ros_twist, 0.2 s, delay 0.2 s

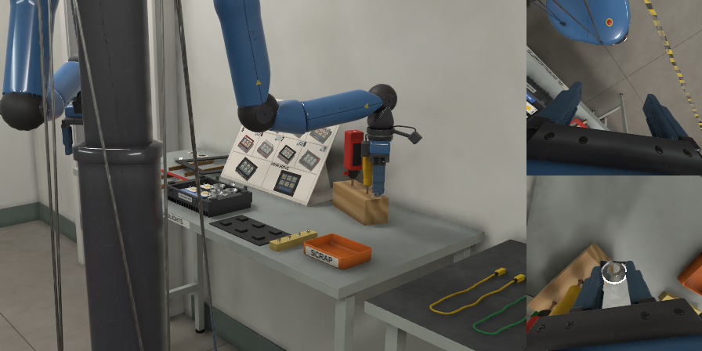R 225 -564 113, 0 -1 -100, -100 8 0, 36. L 251 208 182, 0 0 -100, 0 100 0, 94. Base. Camera -1374 -414 557, 96 9 -26, 9 -100 0

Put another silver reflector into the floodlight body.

right_twist: {linear: {x: 0.103, y: 0.245, z: 0.030}, angular: {x: 0.00, y: 0.01, z: 0.34}}
right_gripper: {position: 0.028}
left_twist: {linear: {x: 0.000, y: 0.000, z: 0.000}, angular: {x: 0.00, y: 0.00, z: 0.00}}
left_gripper: {position: 0.094}
cmd_vel: {linear: {x: 0.000, y: 0.000}, angular: {z: 0.00}}
